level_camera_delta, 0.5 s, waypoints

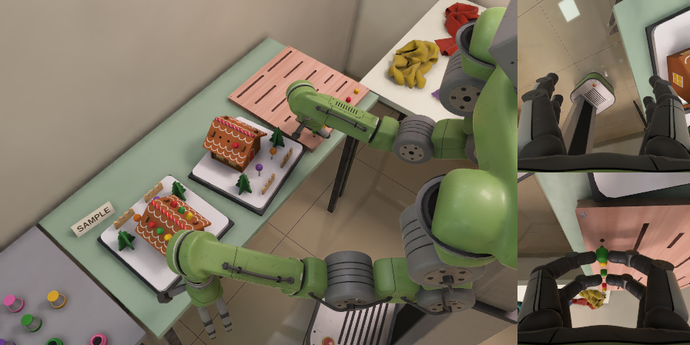R 192 1069 907, 30 88 36, -77 0 63, 12, tips 18 -16 130, 18 13 131, -18 10 129, -18 -10 129. L -112 964 315, 0 100 0, -43 0 90, 126, tips 18 74 147, 18 -74 147, -18 -74 147, -18 74 147. Base. Camera 1100, 0 83 56, 100 0 0

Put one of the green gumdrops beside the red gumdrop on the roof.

R389407447509435481488t500502499i500496498m500500500r500500500 L500500500 B500500500
